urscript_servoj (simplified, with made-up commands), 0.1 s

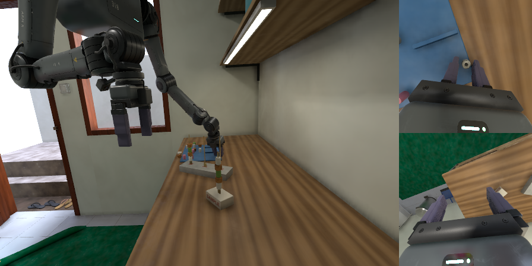R joints -33 -5 9 131 5 -98 -14, 239 -290 298, 0 0 -100, 0 100 0, 94. L joints 3 19 -30 57 6 -53 -85, 375 361 28, 13 35 -93, 94 -34 1, 33. Torso joints 734. Base. Camera 488 -696 394, -20 96 -21, 98 20 -6
right: servoj([-0.5703, -0.0824, 0.1488, 2.2906, 0.0812, -1.7144, -0.2517])
right: rq_move(0)
left: servoj([0.0516, 0.3333, -0.5256, 0.9942, 0.1134, -0.9324, -1.4784])
left: rq_move(167)
set_torso([0.734])
set_base([0.000, 0.000, 0.0000])

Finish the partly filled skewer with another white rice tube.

left: servoj([0.0507, 0.3354, -0.5280, 0.9957, 0.1115, -0.9301, -1.4808])
left: rq_move(213)
